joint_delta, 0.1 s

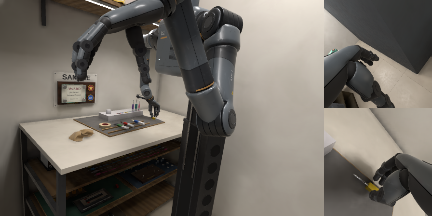R joints -26 98 -75 82 -86 26 -42, -122 -610 41, -7 13 -99, -89 -45 0, 23, tips 17 27 124, 25 67 125, 6 66 125, -13 41 67. L joints 6 19 22 144 29 -115 5, 421 358 384, 1 0 -100, -100 0 -1, 96, tips 17 13 122, 29 -106 123, 6 -107 125, -18 -107 121. Torso joints 806. Base. Camera 502 704 402, -46 -87 -20, -89 44 11

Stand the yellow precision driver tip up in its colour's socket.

R506482501483491506504500t500500500i500500500r500500500 Lt500500500i500500500m500500500r500500500 B500500500
